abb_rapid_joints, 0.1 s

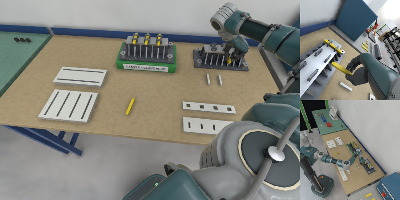R joints 88 91 -95 84 57 -103 120, 331 -667 102, -2 -4 -100, -63 -78 4, 6, tips 14 36 124, 23 58 125, 6 58 125, -10 43 55, -22 42 51. Torso joints 686. Base. Head -35 56. Camera 110 -48 545, 46 -32 -83, -57 -82 0
MoveAbsJ [87.6,91.0,-94.6,84.2,56.8,-103.4,120.5], vmax, fine, tool0;
g_MoveTo 6.5;
Set_thumb [14.3,36.1,124.2];
Set_index [23.0,57.6,125.2];
Set_middle [6.0,57.5,124.9];
Set_ring [-10.1,43.4,55.4];
Set_little [-22.1,42.2,50.6];
Set_torso [686.0];
Set_base [0.0,0.0,0.0];
Set_head [-35.0,56.0];

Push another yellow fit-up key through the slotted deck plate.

MoveAbsJ [87.2,90.5,-94.9,83.0,57.2,-103.0,121.6], vmax, fine, tool0;
g_MoveTo 0.0;
Set_thumb [15.7,57.5,115.5];
Set_index [21.3,46.9,121.1];
Set_middle [5.8,45.9,119.3];
Set_ring [-10.3,43.7,55.3];
Set_little [-21.7,42.1,50.5];
Set_base [-0.1,0.0,0.0];
